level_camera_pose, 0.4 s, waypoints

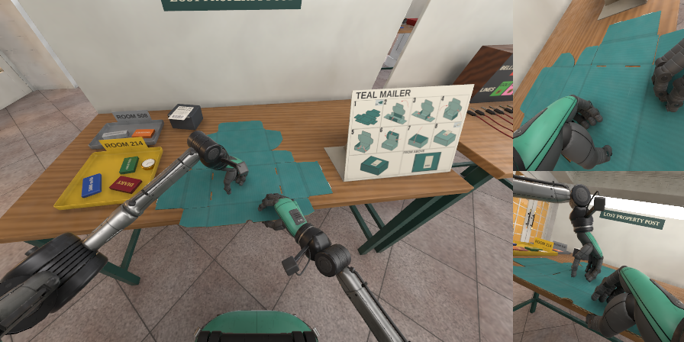R 21 480 275, -58 71 40, -18 -59 79, 24, tips 15 22 125, 21 58 126, 4 64 125, -12 68 122, -28 62 109. L -74 477 373, -11 98 -15, -55 -19 -82, 43, tips 15 -17 124, 21 -75 125, 4 -77 125, -12 -77 122, -28 -79 109. Base. Head 0 39. Camera 1279, 0 73 68, 100 0 0
R505620319442571540482441579024t500500500i500500500m500500500r500500500l500500500 L482619343489598485445481418043t500500500i500500500m500500500r500500500l500500500 B500500500 E500500

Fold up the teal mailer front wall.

R506617321444579526482457589006t500502500i500493500m500492501l500492500 L481621343488598483445480419048t500501501i501494501m500498501r500499500
